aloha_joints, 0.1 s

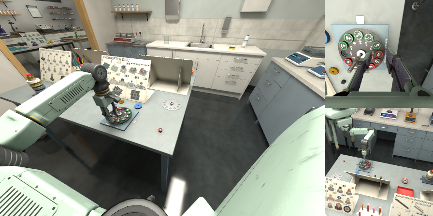R joints -42 102 79 96 77 100 88, 738 -64 75, 0 0 -100, -59 81 0, 38. Torso joints 613. Base. Head -34 40. Camera 226 -48 492, 63 -43 -64, -56 -83 0
[-0.732, 1.772, 1.372, 1.669, 1.351, 1.742, 1.540, 0.32, 0.613, 0.000, 0.000, 0.000, -0.600, 0.700]

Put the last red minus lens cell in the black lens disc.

[-0.707, 1.807, 1.337, 1.723, 1.302, 1.759, 1.447, 0.32, 0.613, 0.000, 0.000, 0.000, -0.600, 0.700]
